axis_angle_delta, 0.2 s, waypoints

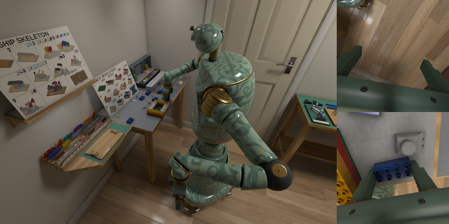R 349 -346 21, 1 0 -100, -22 -98 0, 63. L 215 470 84, 0 0 -100, 0 100 0, 110. Base. Camera 227 824 792, 8 -79 -61, -100 -10 0

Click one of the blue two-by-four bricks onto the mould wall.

right position: 0.1 0.1 2.3; gripper: 5.3
left position: 0.0 0.0 0.0
base: 0.0 0.0 0.0
